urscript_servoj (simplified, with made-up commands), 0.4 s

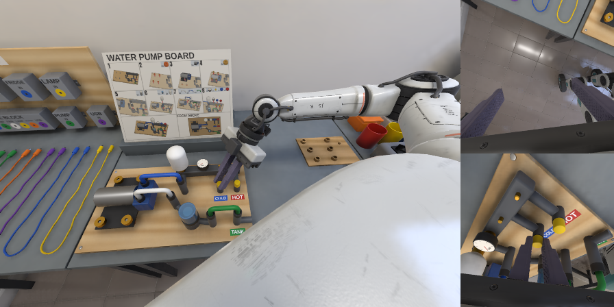R joints 72 70 -86 120 -79 57 132, 372 -169 64, 1 54 -84, -100 0 -1, 18. L joints 141 85 -113 112 -75 114 -150, 328 430 271, 0 0 -100, 0 -100 0, 128. Torso joints 395. Base. Head -34 49. Camera 132 -44 511, 54 -37 -75, -56 -83 0
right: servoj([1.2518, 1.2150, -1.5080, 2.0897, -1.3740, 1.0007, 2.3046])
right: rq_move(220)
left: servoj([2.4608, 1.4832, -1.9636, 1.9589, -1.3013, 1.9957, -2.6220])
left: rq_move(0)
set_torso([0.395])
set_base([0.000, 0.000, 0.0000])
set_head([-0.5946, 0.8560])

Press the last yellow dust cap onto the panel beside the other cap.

right: servoj([1.2259, 1.1885, -1.5285, 2.0719, -1.4088, 0.9749, 2.3115])
right: rq_move(255)
left: servoj([2.4574, 1.4735, -1.9659, 1.9474, -1.3002, 1.9925, -2.6258])
set_torso([0.393])
set_base([0.000, 0.000, 0.0003])
